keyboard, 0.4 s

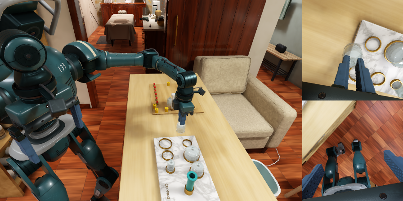R -215 305 286, 0 100 0, -48 0 -88, 110. L 138 518 593, 1 100 1, 18 1 -98, 13. Base. Camera 637, 0 57 82, 100 0 0

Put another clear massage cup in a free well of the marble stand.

L> a41 f4 s77 e2 x5
